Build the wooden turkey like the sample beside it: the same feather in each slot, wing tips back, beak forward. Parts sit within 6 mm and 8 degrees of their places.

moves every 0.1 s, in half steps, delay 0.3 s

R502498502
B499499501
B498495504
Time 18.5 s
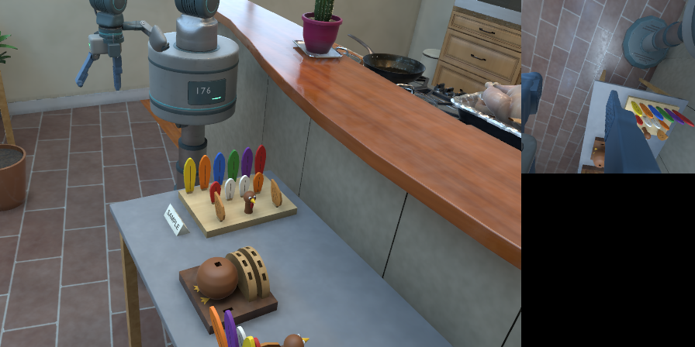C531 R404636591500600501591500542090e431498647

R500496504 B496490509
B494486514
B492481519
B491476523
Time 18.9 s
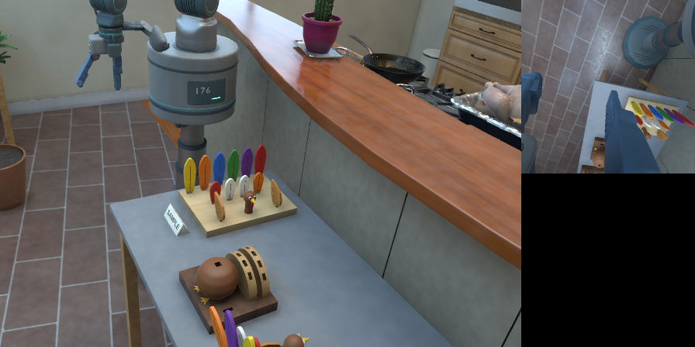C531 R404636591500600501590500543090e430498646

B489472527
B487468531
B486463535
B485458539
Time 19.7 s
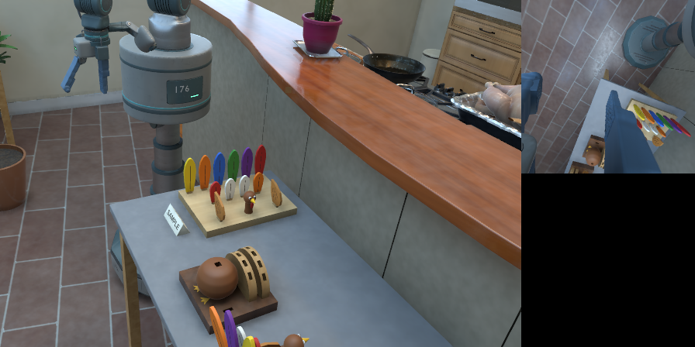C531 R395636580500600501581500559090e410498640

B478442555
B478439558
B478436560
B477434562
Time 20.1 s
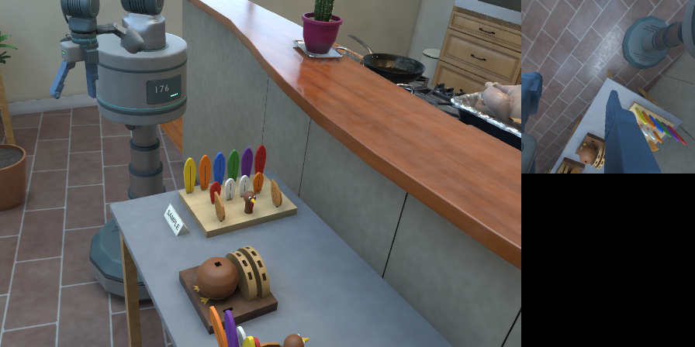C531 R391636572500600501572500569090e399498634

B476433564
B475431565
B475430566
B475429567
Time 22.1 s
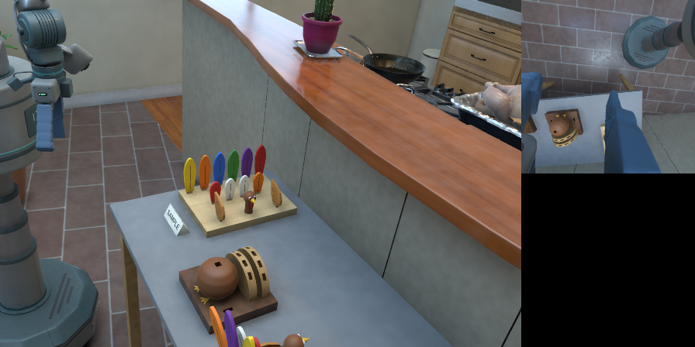C531 R392636505499600500486499599090e347498547

B487466533
B489470529
B490474524
R498498502 B491479520
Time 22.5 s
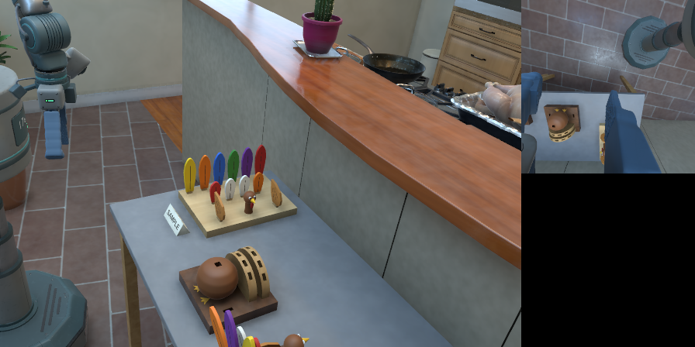C531 R396636499499600500476499597090e347498537

B493484516
B495488512
B497493507
B499497503
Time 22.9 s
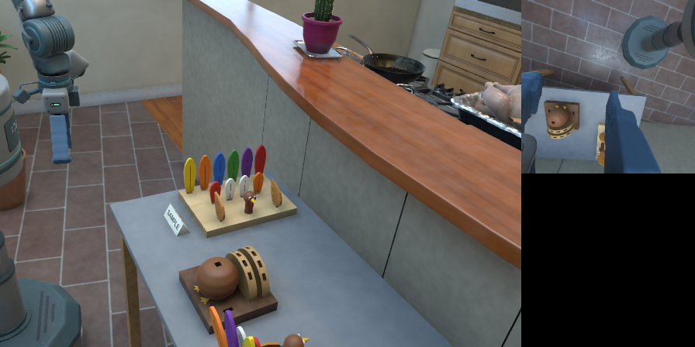C531 R399636495499600500469499595090e347498529

B501494505
B502486513
B502476523
B503467532
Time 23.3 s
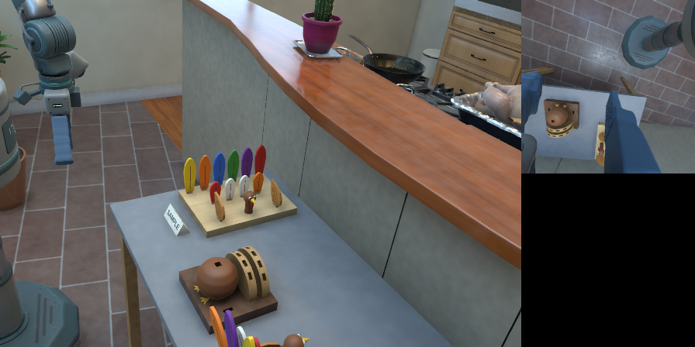C531 R400636494499600500468500595090e347498526

B504459539
B506453546
B507446552
B507440557
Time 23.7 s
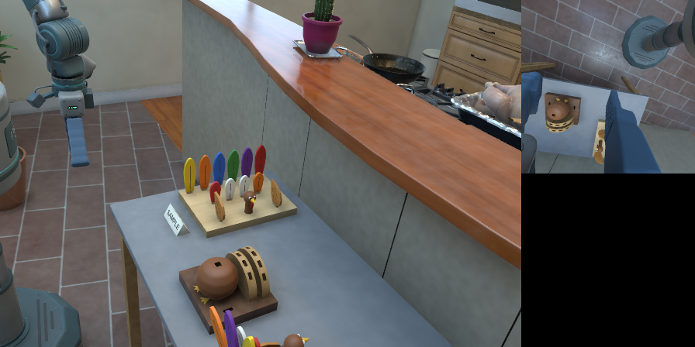C531 R409636492499600500461500592090e353498520

B508436561
B509433565
B509432567
B509431567
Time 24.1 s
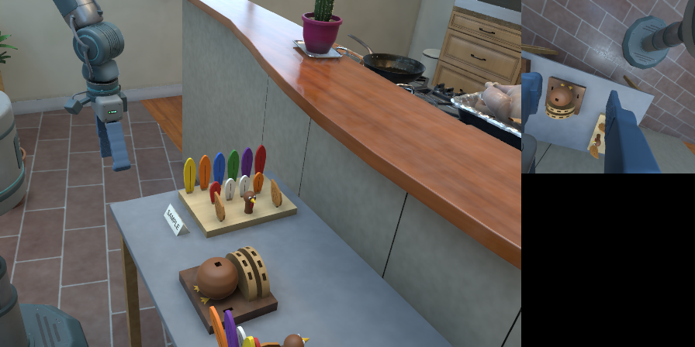C531 R431636489499600500444500583090e373498506

B509431566
B509433565
B509436562
B508440557
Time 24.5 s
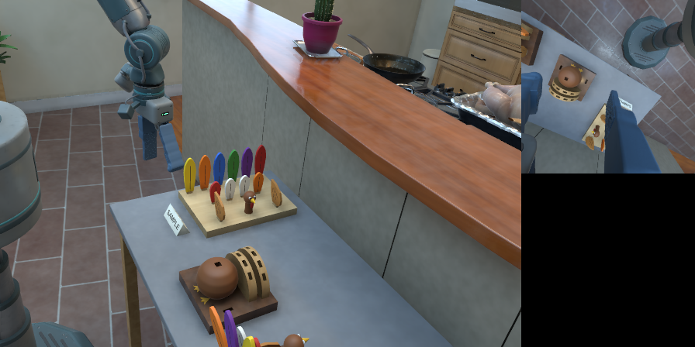C531 R452636491499600500431500572090e389498499

B507446552
B506453546
B504460539
B503467532
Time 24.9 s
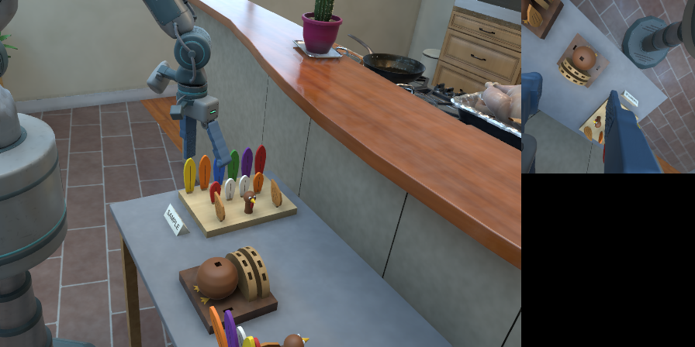C531 R474636496499600500419499558090e410498493

B502475524
B502485514
B501494506
hold
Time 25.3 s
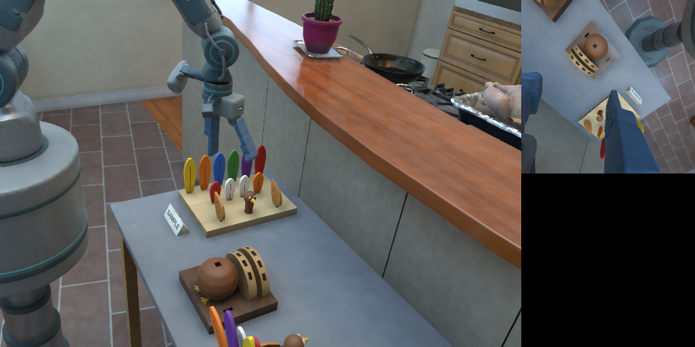C531 R487636502499600500412499548090e426498490

hold
hold
hold
hold
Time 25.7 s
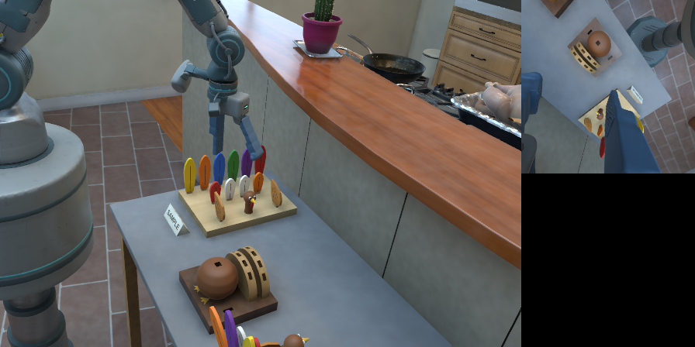C531 R487636503499600500412500547090e427498491

hold
hold
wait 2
Re498506500
hold
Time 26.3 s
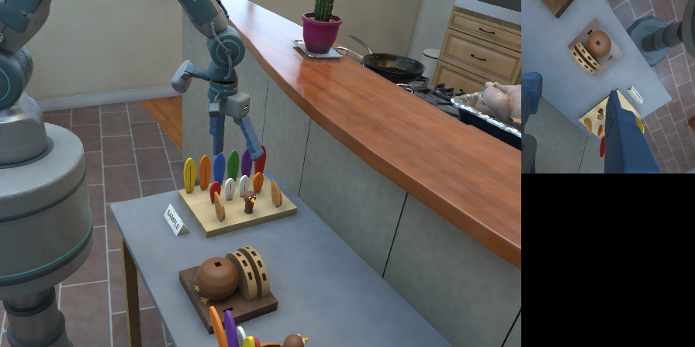C531 R488636503499600500412499547090e428498490

Re492510499
R498494500e490510497
Re488514497
Re488514497
Re486518497
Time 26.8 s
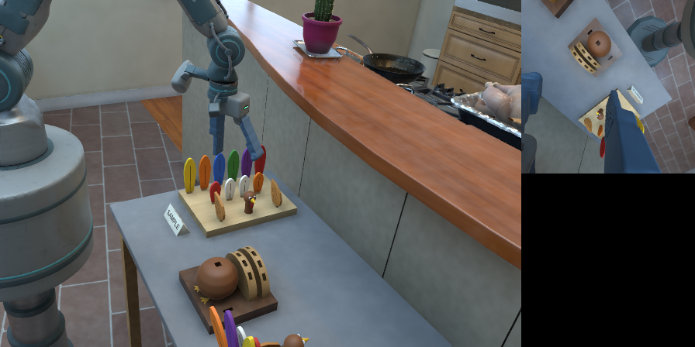C531 R488636503499600500412500547090e427499490

Re484518497
R496496498e484520497
Re482522497
Re480526496
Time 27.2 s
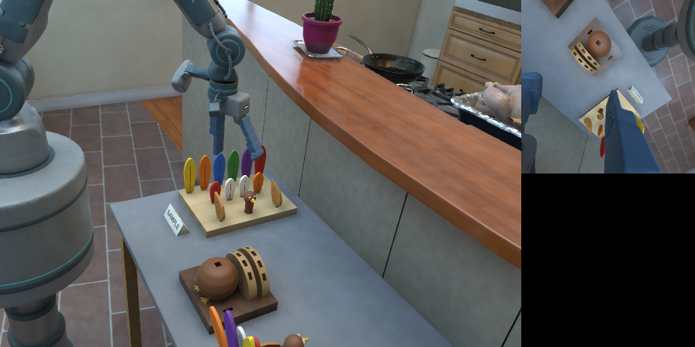C531 R488636503499600500412499547090e422503489

Re480528496
Re480528496
Re480530496
Re480532496
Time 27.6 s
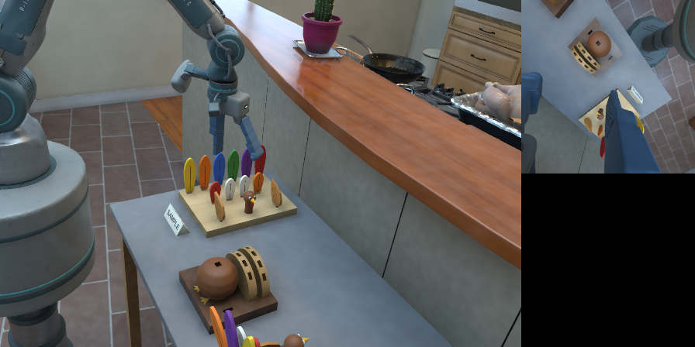C531 R488636503499600500412500547090e419507489

Re478532496
Re480534496
R496496500e480534496
Re482534497
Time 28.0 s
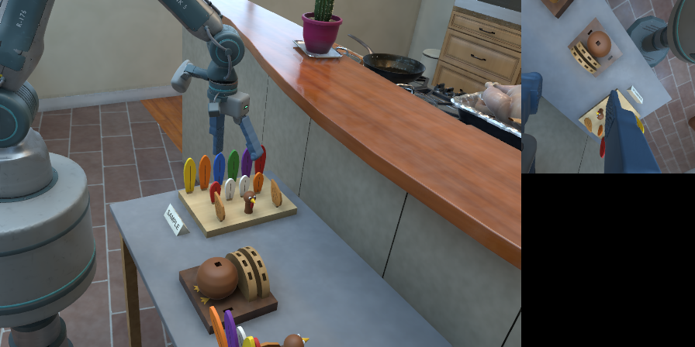C531 R488636503499600500412500547090e414513488

Re482534497
Re484536497
Re484536497
Re484536497
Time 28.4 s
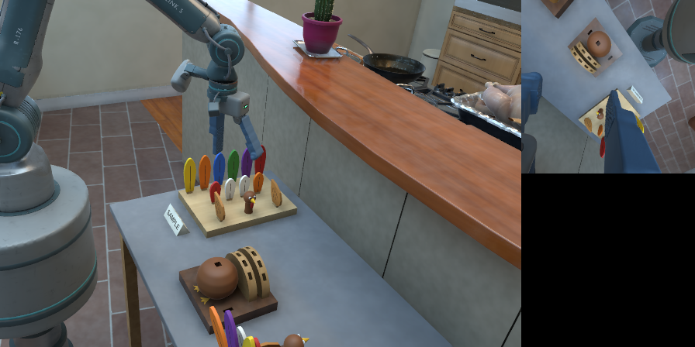C531 R488635503499600500412500547090e409520487

Re486536497
Re486536497
Re486536497
Re488538497
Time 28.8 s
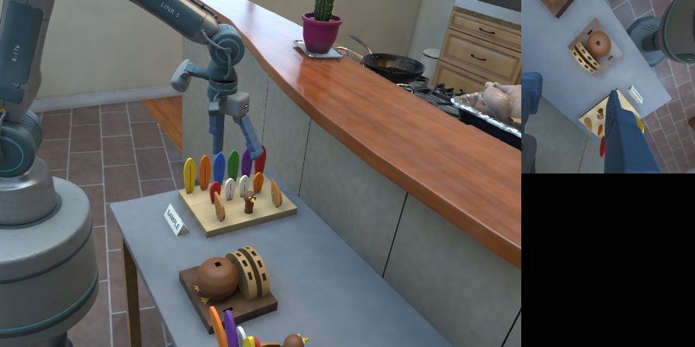C531 R488635503499600500412500547090e405527486

Re488538497
Re488538497
R496498500e490538497
Re490538497
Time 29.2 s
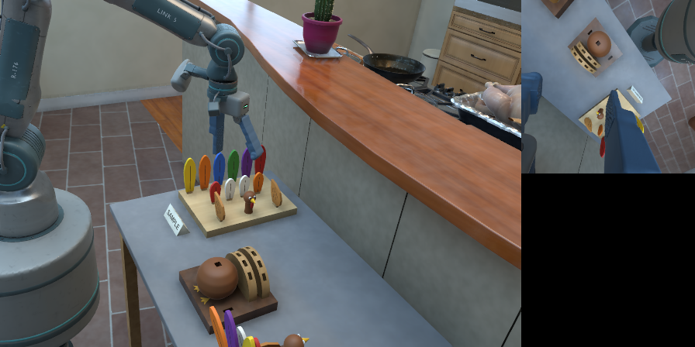C531 R488635503499600500412500547090e401537485

Re492538499
Re494538500
Re494538500
Re494540500
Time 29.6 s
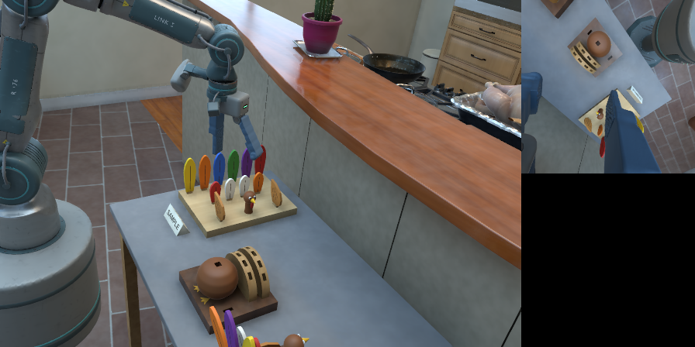C531 R488635503499600500412500547090e398545485

R496498498e496536500
Re498530500
Re498524500
Re500522500
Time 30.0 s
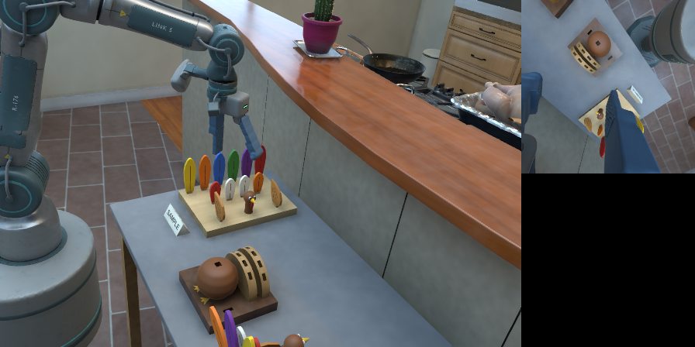C531 R488636503499600500412500547090e397554484

Re500518500
Re500516500
hold
Re502510500
